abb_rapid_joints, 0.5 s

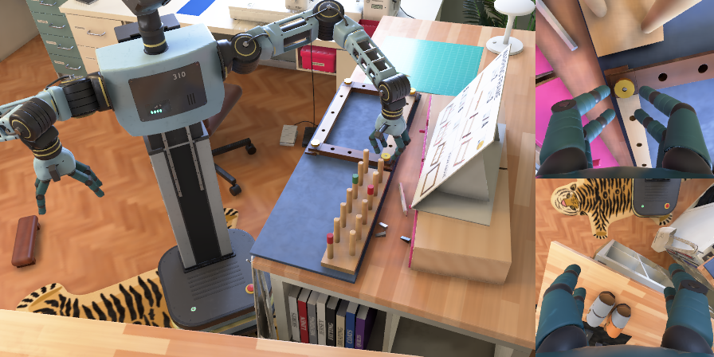R joints 115 69 -86 110 109 -112 -45, 401 -300 1218, 0 0 -100, 0 100 0, 112, tips 19 -66 131, 19 66 131, -19 66 131, -19 -66 131. L joints 54 102 -72 94 -84 72 -154, 335 578 978, 0 0 -100, -83 -56 0, 37, tips 18 26 131, 19 -27 131, -19 -21 130, -19 22 130. Torso joints 767. Base. Camera 1396 -96 2049, -70 19 -69, 34 94 -9
T_ROB_R: MoveAbsJ [114.6,68.6,-86.3,110.2,108.6,-111.5,-44.5], vmax, fine, tool0;
T_ROB_R: g_MoveTo 111.7;
T_ROB_R: Set_thumb [18.6,-65.9,131.1];
T_ROB_R: Set_index [18.6,65.8,131.2];
T_ROB_R: Set_middle [-18.6,65.7,131.2];
T_ROB_R: Set_ring [-18.6,-65.7,131.2];
T_ROB_L: MoveAbsJ [54.0,102.1,-72.2,94.2,-84.1,72.2,-153.8], vmax, fine, tool0;
T_ROB_L: g_MoveTo 37.0;
T_ROB_L: Set_thumb [18.3,26.2,130.5];
T_ROB_L: Set_index [18.6,-27.1,130.8];
T_ROB_L: Set_middle [-18.6,-21.4,129.8];
T_ROB_L: Set_ring [-18.6,21.5,130.0];
Set_torso [766.6];
Set_base [0.0,0.0,0.0];

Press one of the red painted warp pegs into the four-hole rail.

T_ROB_R: MoveAbsJ [114.6,68.5,-86.3,110.1,108.6,-111.5,-44.6], vmax, fine, tool0;
T_ROB_R: Set_thumb [18.6,-65.8,131.2];
T_ROB_R: Set_index [18.6,65.7,131.2];
T_ROB_L: MoveAbsJ [57.6,99.6,-59.8,96.8,-85.3,87.8,-135.6], vmax, fine, tool0;
T_ROB_L: g_MoveTo 25.2;
T_ROB_L: Set_thumb [18.5,19.9,129.9];
T_ROB_L: Set_index [18.6,-18.8,129.7];
T_ROB_L: Set_middle [-18.6,-17.9,129.4];
T_ROB_L: Set_ring [-18.6,17.5,129.8];
Set_base [-0.1,0.1,0.0];
